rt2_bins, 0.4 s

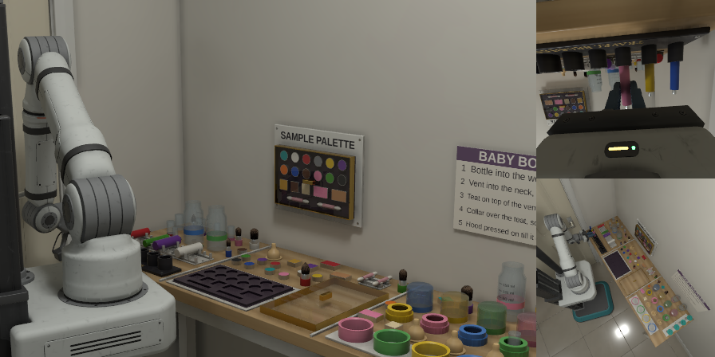R 255 477 75, 90 27 -34, -29 96 0, 16. Base. Camera -371 -1378 613, 48 85 -21, 87 -50 0

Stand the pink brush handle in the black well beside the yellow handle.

0 128 128 114 128 128 128 254 128 128 128
